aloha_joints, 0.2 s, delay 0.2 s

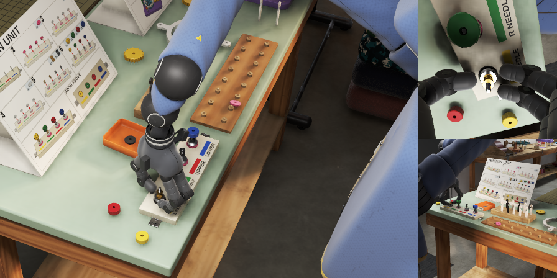R joints 119 -4 -107 110 -63 21 34, 538 238 890, 0 0 -100, -99 16 0, 28, tips 0 -26 158, 15 25 160, -15 25 160. Torso joints 544. Base. Camera -86 1071 2071, 37 -62 -69, -82 -56 6
[2.079, -0.064, -1.859, 1.921, -1.098, 0.366, 0.587, 0.18, 0.000, -0.026, 0.158, 0.015, 0.025, 0.160, -0.015, 0.025, 0.160, 0.544, 0.000, 0.000, 0.000]

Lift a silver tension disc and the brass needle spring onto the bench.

[2.079, -0.064, -1.859, 1.920, -1.099, 0.368, 0.587, 0.14, 0.000, -0.025, 0.158, 0.015, 0.024, 0.160, -0.015, 0.024, 0.159, 0.544, 0.000, 0.000, 0.000]
